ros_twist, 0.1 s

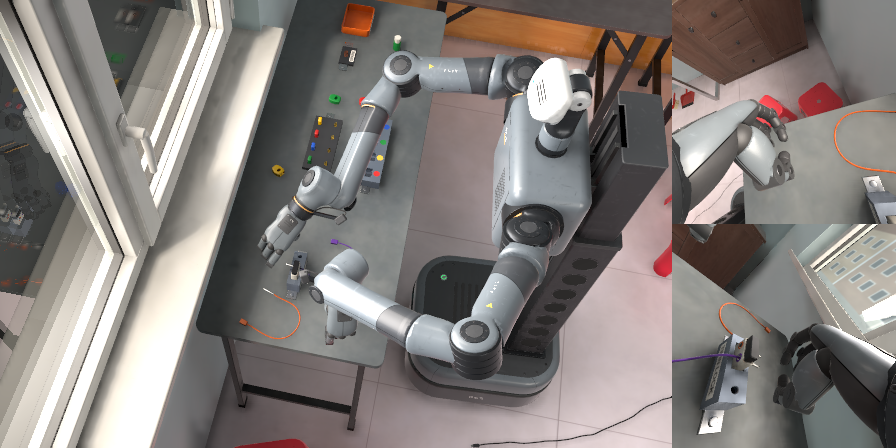R 630 167 65, 32 7 -95, 45 86 22, 5, tips 18 31 107, 25 62 109, 6 44 75, -13 40 67. L 472 321 70, 17 -35 -92, 22 -90 38, 6, tips 17 -31 108, 25 -61 109, 6 -44 75, -13 -40 67. Base. Camera 427 1022 1776, 3 -49 -87, -99 -12 3

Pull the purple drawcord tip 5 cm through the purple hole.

right_twist: {linear: {x: -0.005, y: 0.034, z: -0.026}, angular: {x: 0.00, y: 0.00, z: 0.00}}
right_gripper: {position: 0.005}
right_thumb: {thumb_x: 0.000, thumb_y: 0.000, thumb_z: 0.000}
right_index: {index_x: 0.000, index_y: 0.000, index_z: 0.000}
right_middle: {middle_x: 0.000, middle_y: 0.000, middle_z: 0.000}
right_ring: {ring_x: 0.000, ring_y: 0.000, ring_z: 0.000}
left_twist: {linear: {x: 0.000, y: 0.000, z: 0.000}, angular: {x: 0.00, y: 0.00, z: 0.00}}
left_gripper: {position: 0.005}
left_thumb: {thumb_x: 0.000, thumb_y: 0.000, thumb_z: 0.000}
left_index: {index_x: 0.000, index_y: 0.000, index_z: 0.000}
left_middle: {middle_x: 0.000, middle_y: 0.000, middle_z: 0.000}
left_ring: {ring_x: 0.000, ring_y: 0.000, ring_z: 0.000}
cmd_vel: {linear: {x: 0.000, y: 0.000}, angular: {z: 0.00}}
